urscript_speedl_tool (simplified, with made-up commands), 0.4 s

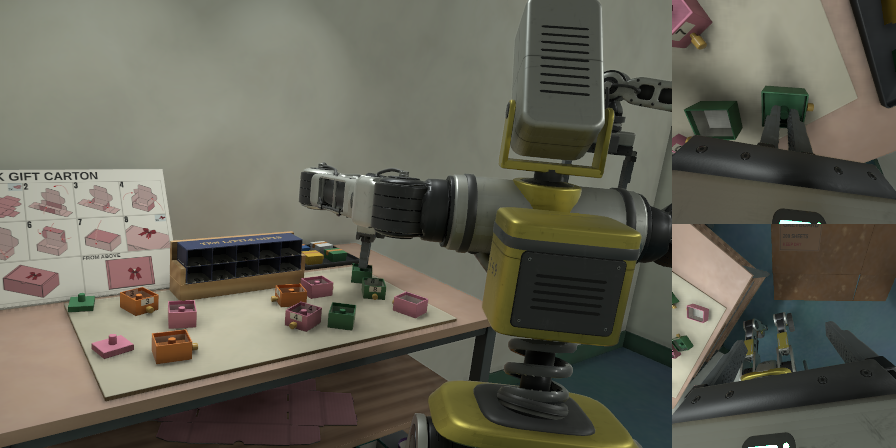R 561 148 1147, 0 100 0, 100 0 -7, 110. L 111 433 1390, -5 100 -1, 21 2 98, 12. Base. Camera 490, 2 23 97, 100 -9 0

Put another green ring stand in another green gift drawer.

right: speedl(in_tool([0.000, 0.000, 0.000, 0.00, 0.00, 0.00]), a=5)
right: rq_move(0)
left: speedl(in_tool([-0.001, 0.001, 0.019, 0.00, 0.00, 0.00]), a=5)
left: rq_move(192)
set_base([0.000, 0.000, 0.000])
